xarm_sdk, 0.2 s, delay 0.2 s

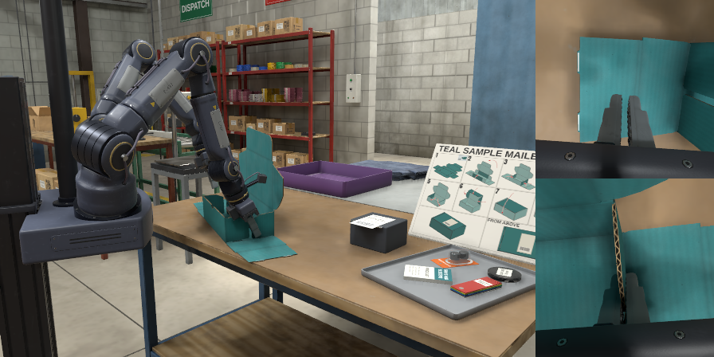R 472 -83 24, 43 8 -90, 2 -100 -7, 3. L 448 283 101, 18 -27 -94, 0 -96 28, 6. Base. Camera 22 -1326 443, 36 91 -19, 93 -37 -2
right.set_servo_cartesian([472.1, -82.5, 23.9, -175.2, -25.6, -0.6])
right.set_gripper_position(21)
left.set_servo_cartesian([447.8, 282.8, 101.1, 163.5, -10.0, 3.0])
left.set_gripper_position(46)
base.move(0.0, 0.0, 0.0)

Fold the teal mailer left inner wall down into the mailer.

right.set_servo_cartesian([472.2, -83.1, 22.4, -173.6, -25.8, -1.4])
right.set_gripper_position(0)
left.set_servo_cartesian([442.0, 348.7, 48.9, 155.0, -0.1, 1.9])
left.set_gripper_position(0)
base.move(0.2, 0.0, 0.0)
